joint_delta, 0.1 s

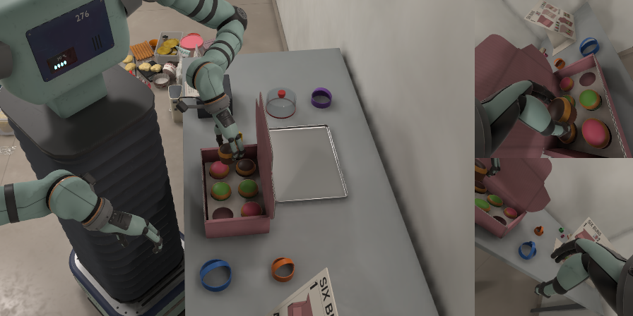R joints 53 65 -69 120 58 -53 57, 436 -149 1011, 6 4 -100, 80 60 7, 55, tips 13 5 105, 18 73 106, 3 73 106. L joints 12 51 -40 135 43 -95 86, 340 197 954, -1 0 -100, -100 9 1, 43, tips 13 -11 105, 17 -67 105, 3 -66 105. Torso joints 377. Base. Camera 969 -377 1880, -48 46 -75, 71 71 -2

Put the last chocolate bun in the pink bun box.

R499501500501500501500501t500500500i500500500m500500500 L552357482426486354600485t500494500i501503500m500502500 B500500500
